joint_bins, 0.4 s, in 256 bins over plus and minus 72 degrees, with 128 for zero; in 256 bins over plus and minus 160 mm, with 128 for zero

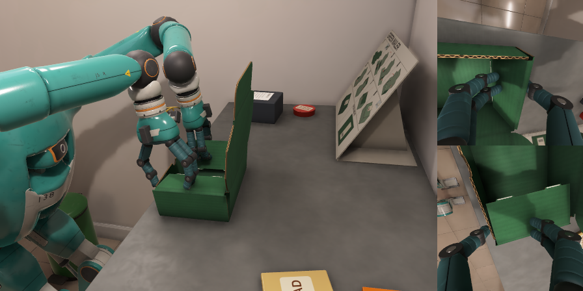R joints 142 56 -91 99 104 -87 78, 533 -87 934, 17 -7 -98, 98 -11 18, 67, tips 0 -42 146, 12 41 147, -12 43 146. L joints 142 52 -96 94 103 -90 -18, 545 106 907, 11 20 -97, -7 98 19, 35, tips 0 28 146, 12 -26 147, -12 -21 146. Torso joints 329. Base. Camera 829 -660 1321, -28 85 -44, 96 28 -7

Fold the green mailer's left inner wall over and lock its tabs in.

128 128 128 128 128 128 128 138 128 128 127 128 128 128 128 127 128 125 137 131 135 128 136 126 23 128 123 127 128 133 127 128 131 127 128 128 128 128
